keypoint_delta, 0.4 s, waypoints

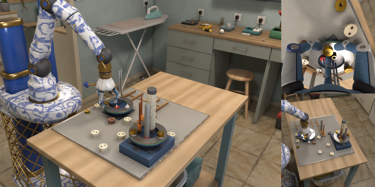R -161 647 1171, -1 100 0, 32 0 95, 34, tips 0 -25 133, 21 13 133, -22 13 132. Base. Camera 1538, 1 45 90, 100 -1 0

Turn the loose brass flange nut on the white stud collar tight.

R501500500504501515495501487t500507500i493496500m506496501 B500500500
